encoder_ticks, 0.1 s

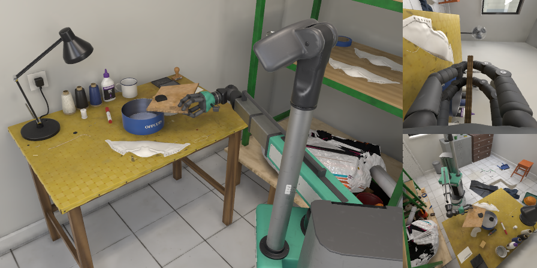R joints -27 137 137 85 -97 -93, 584 544 144, -56 82 -8, -9 4 100, 2, tips 18 -8 145, 18 10 146, -18 8 146, -18 -10 146. Torso joints 595. Camera -809 331 972, 82 8 -56, 11 -99 2
1742,137,137,3017,940,986,2,18,-8,145,18,10,146,-18,8,146,-18,-10,146,595

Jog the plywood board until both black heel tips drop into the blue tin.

1742,137,137,3017,940,980,0,18,14,133,19,-28,120,-17,-19,131,-18,34,110,595
